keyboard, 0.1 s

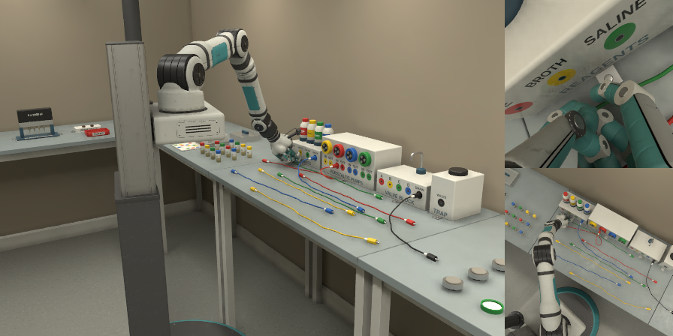R 169 563 2098, 57 77 30, -67 64 -37, 21, tips 0 31 92, 15 -5 147, -3 -9 128, 7 -12 110, -16 -5 147. Base. Camera 578, -1 27 96, 100 3 0

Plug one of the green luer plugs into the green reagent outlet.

> a7 s4 z6
